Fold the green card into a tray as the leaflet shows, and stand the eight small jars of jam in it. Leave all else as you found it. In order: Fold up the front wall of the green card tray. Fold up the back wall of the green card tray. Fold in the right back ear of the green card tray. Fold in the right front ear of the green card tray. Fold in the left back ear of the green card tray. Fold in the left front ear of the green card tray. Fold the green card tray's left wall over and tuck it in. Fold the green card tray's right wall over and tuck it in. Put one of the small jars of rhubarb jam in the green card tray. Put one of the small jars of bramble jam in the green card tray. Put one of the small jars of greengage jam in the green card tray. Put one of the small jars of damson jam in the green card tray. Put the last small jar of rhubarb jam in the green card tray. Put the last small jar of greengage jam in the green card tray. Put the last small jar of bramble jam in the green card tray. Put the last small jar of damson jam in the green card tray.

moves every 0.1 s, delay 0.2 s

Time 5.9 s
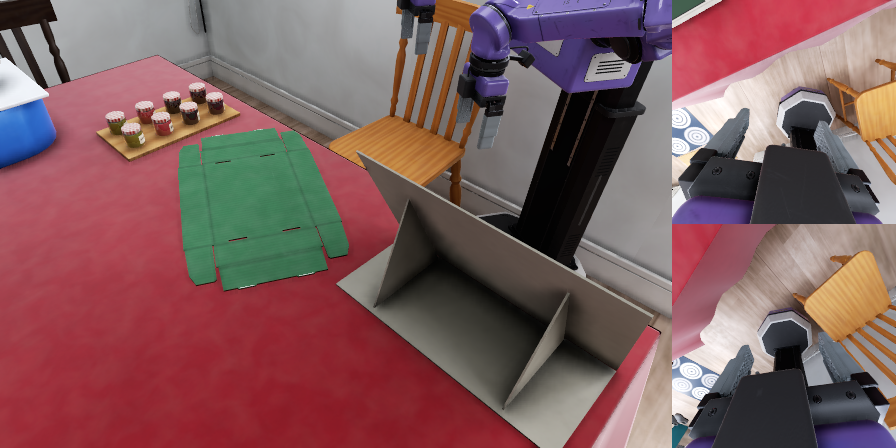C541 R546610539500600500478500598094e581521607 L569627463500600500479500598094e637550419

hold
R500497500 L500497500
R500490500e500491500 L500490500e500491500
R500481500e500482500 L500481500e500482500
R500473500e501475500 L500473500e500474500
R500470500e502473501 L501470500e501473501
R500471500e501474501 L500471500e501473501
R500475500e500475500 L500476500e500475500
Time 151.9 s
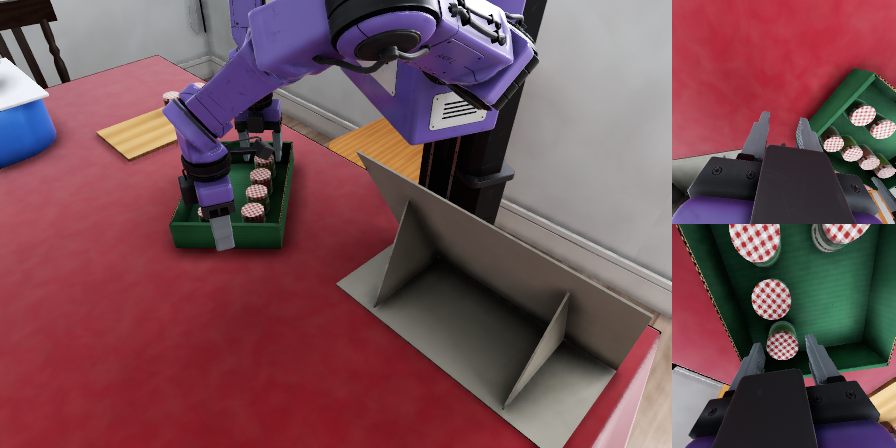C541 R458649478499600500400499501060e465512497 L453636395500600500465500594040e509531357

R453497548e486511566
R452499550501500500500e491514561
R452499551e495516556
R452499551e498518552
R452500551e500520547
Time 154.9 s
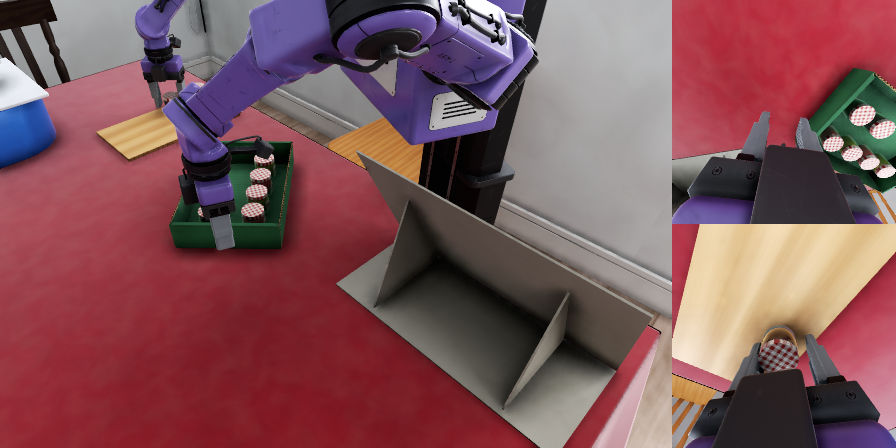C541 R386657552500600500400500501060e450548561 L453636395500600500465500594040e509531357

R500500500500500500490
R500500500500500500490
R500500500500500500490
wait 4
R500481500
R501463498
R506450489
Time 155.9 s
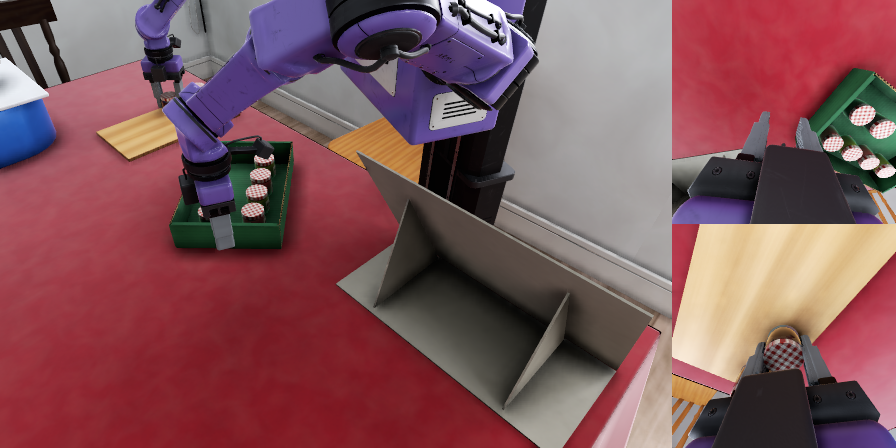C541 R386657552500600500400500501047e450549561 L453636395500600500465500594040e509531357

R514451478e518468504
R522466464e514469497
R527482453e508474491
R531495447
R532498444
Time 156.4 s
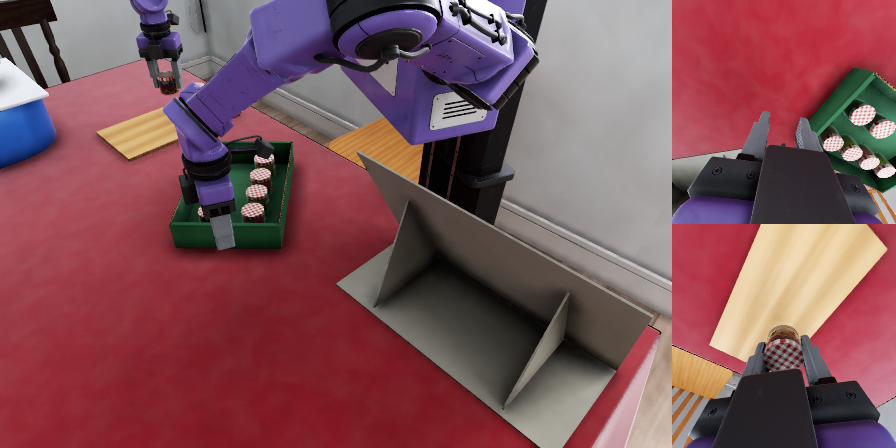C541 R391640544499600500400499501047e456536562 L453636395500600500465500594040e509531357

R533499444
R533499444
R532499444
R532500444e495485468
R532500443e496486466
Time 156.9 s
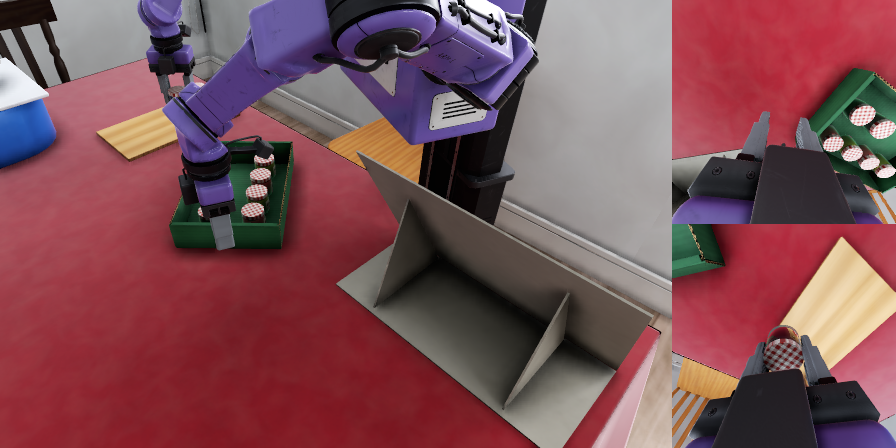C541 R405639519500600500400500501047e456526552 L453636395500600500465500594040e509531357

R533500444e496487463
R533499444e497488460
R533499444e499489458
R532499444e500492456
R532500444e502494456
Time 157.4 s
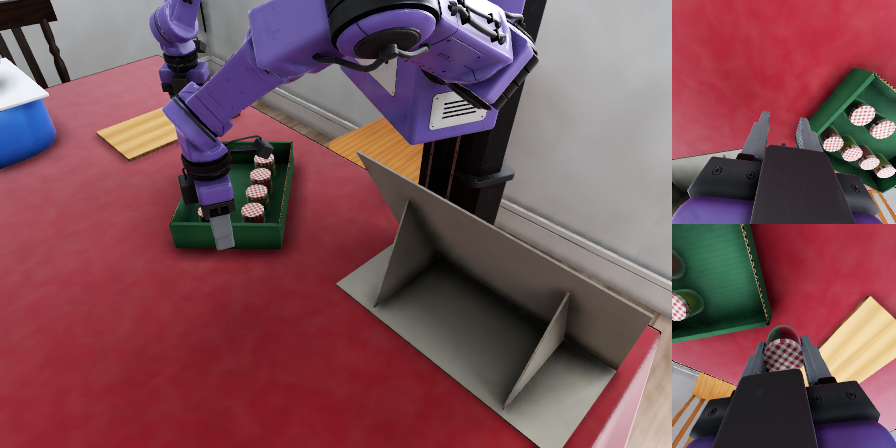C541 R419639494500600500400500501047e454519535 L453636395500600500465500594040e509531357

R532500444e503495456
R531502446e504498455
R527515452e500507453
R522529462e495517453
R514541477e490525459
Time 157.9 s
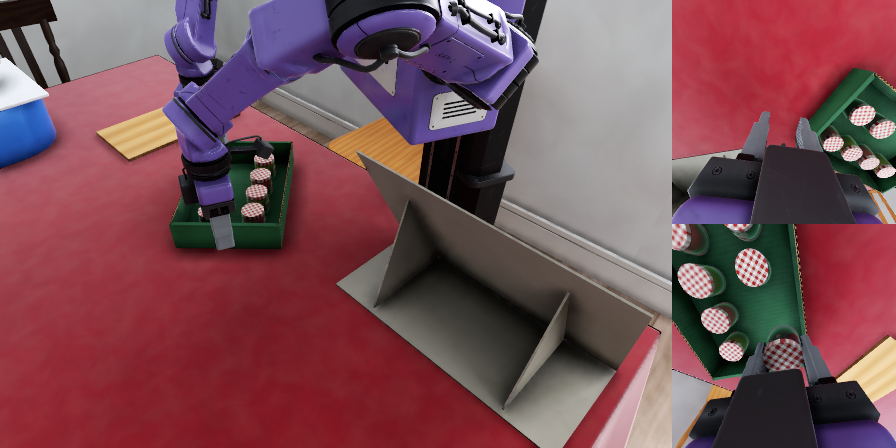C541 R433640469500600500400500501047e455516515 L453636395500600500465500594040e509531357

R506544489
R501538498
R499529500499500501513
R499516501500500501500
hold
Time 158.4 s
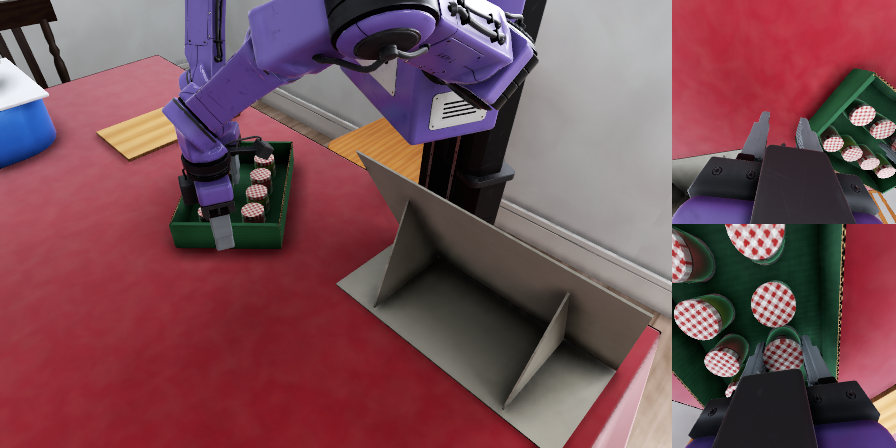C541 R438657461501600500400501501048e452526497 L453636395500600500465500594040e509531357

hold
hold
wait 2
R500480500
R499462502
R495452513
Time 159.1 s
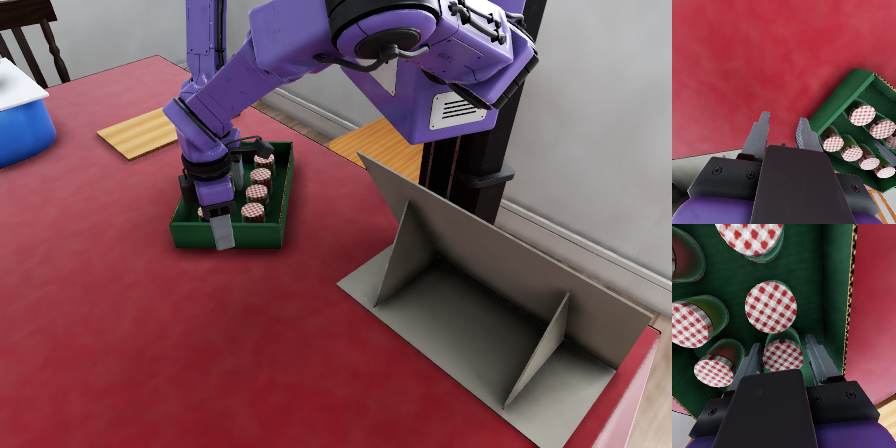C541 R438659461500600500400500501060e451528495 L453636395500600500465500594040e509531357

R491457528
R485472545
R480487556
R478496561500500499500e498499554
R478499562e499502554
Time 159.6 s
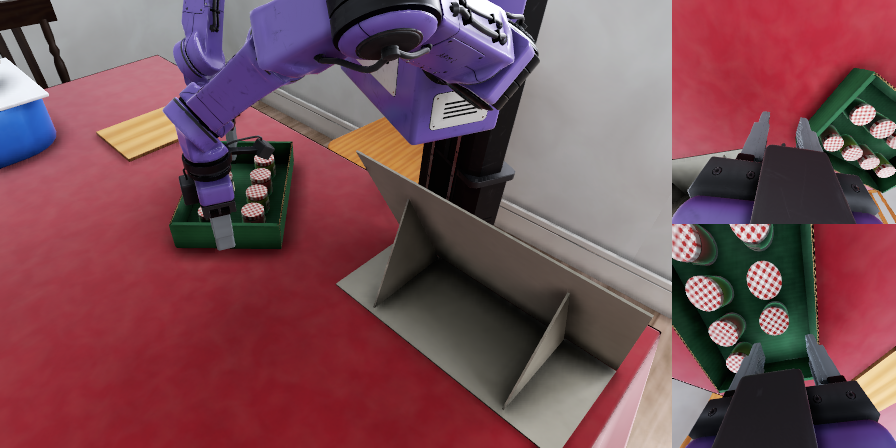C541 R436644467499600500400499501060e455517510 L453636395500600500465500594040e509531357

R479499563e502504553
R479499563e506505551
R479500563e508507549
R478500563e510509548
R478500563e512510545
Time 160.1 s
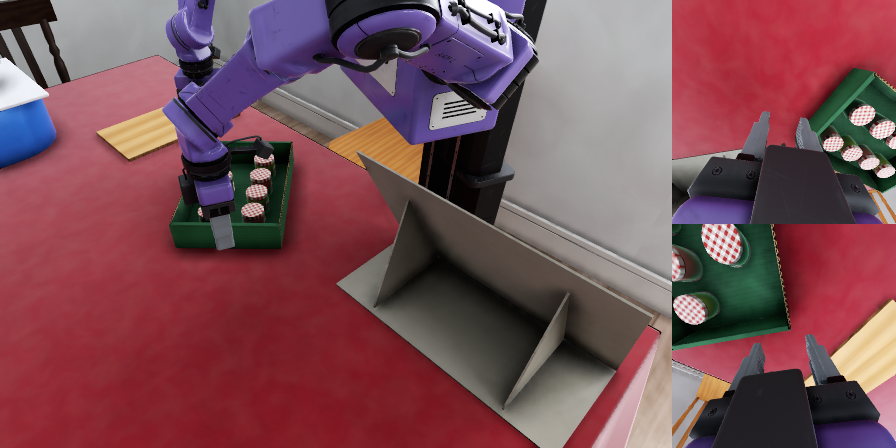C541 R425641497500600499400500501060e455517534 L453636395500600500465500594040e509531357

R478499564e514512543
R479499564e515514540
R478499563e514515537
R478500563e513516533
R478500563e512518530
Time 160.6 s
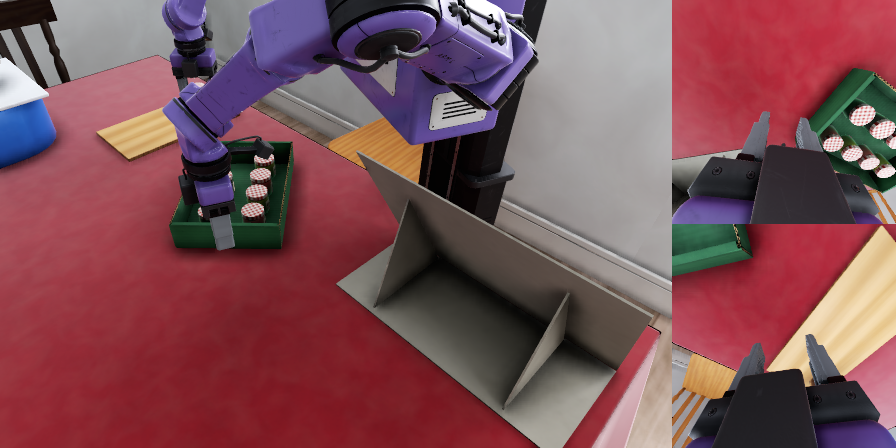C541 R415641525500600499400500501060e461523555 L453636395500600500465500594040e509531357

R478500563e511519526
R478499562e509519523
R481499556e507518519
R484499547
R490499530
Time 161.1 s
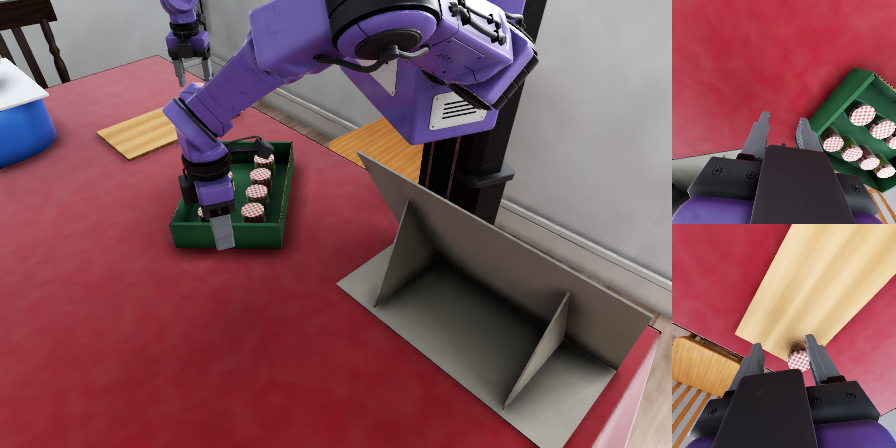C541 R405641552500600499400500501060e467531569 L453636395500600500465500594040e509531357

R495499515
hold
hold
hold
R500512500
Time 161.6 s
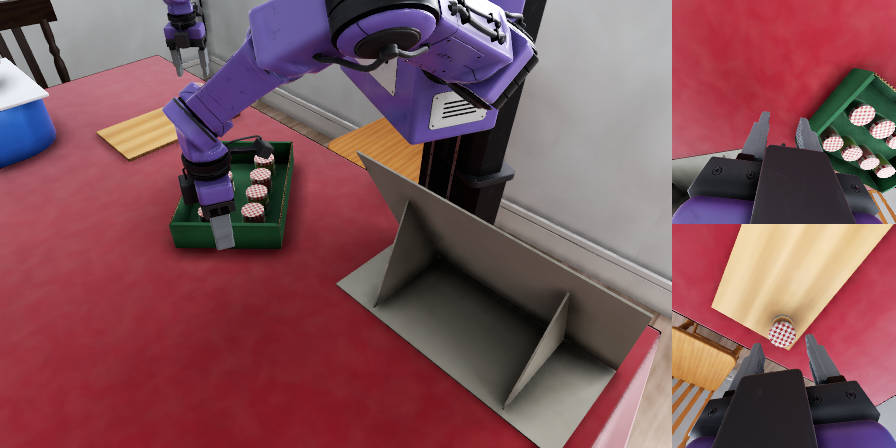C541 R401641565500600500400500501060e468535573 L453636395500600500465500594040e509531357

R500524501
R500534501
R500536501
R500532501
R501525500e494517502
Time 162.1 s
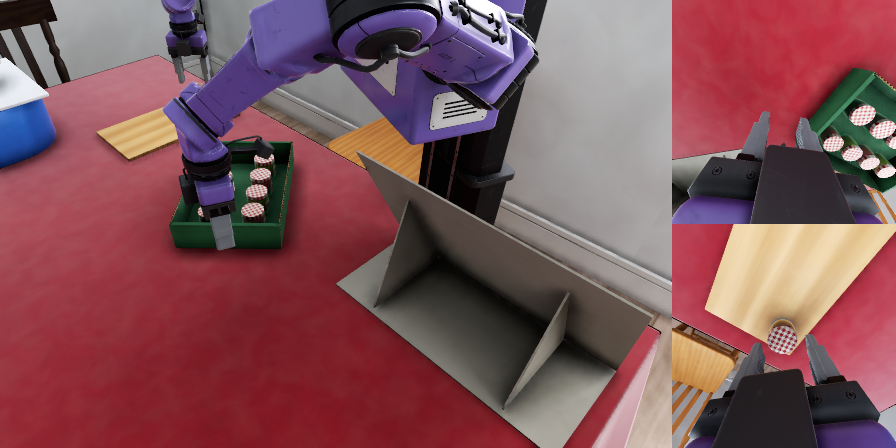C541 R401647565500600500400500501060e465539573 L453636395500600500465500594040e509531357

R500514500
hold
hold
R501500500500500500460
R501500500500500500460
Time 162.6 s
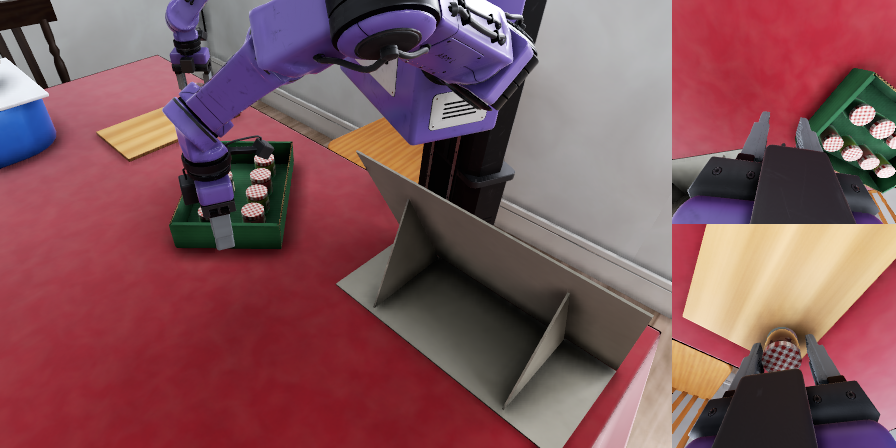C541 R401657565500600500400500501060e462546573 L453636395500600500465500594040e509531357

R500500500500500500460
R500500500500500500490
R500500500500500500490
R500500500500500500490
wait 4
R500481500
R501462498
R504449487
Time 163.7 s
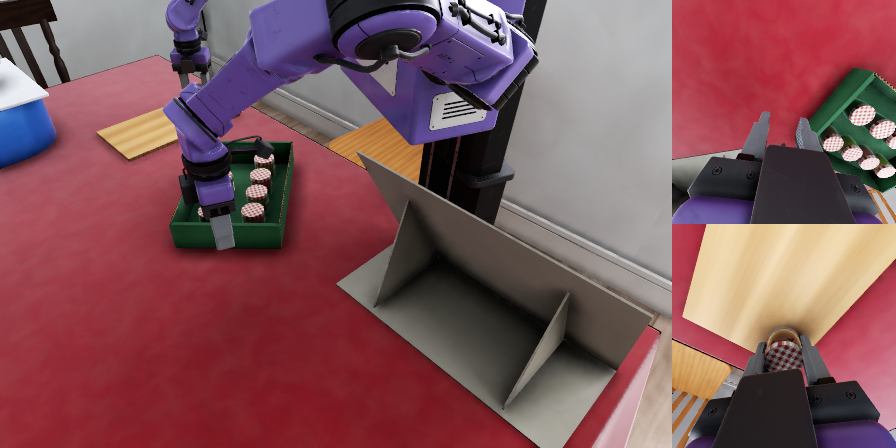C541 R401657565500600500400500501045e462546573 L453636395500600500465500594040e509531357

R511451475
R517466459e505459477
R522483448
R524495441
R525499439
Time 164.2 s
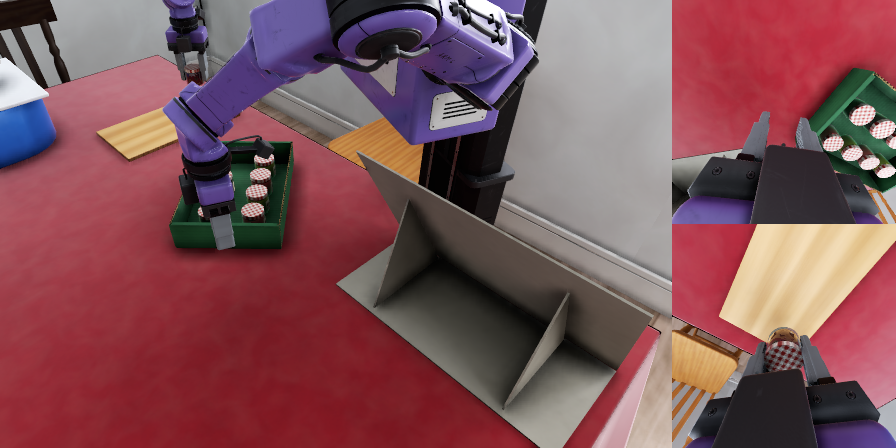C541 R404640558499600500400499501046e467531570 L453636395500600500465500594040e509531357

R526499440
R527499439
R526499439e491484466
R526499438e491486464
R526499439e491487461
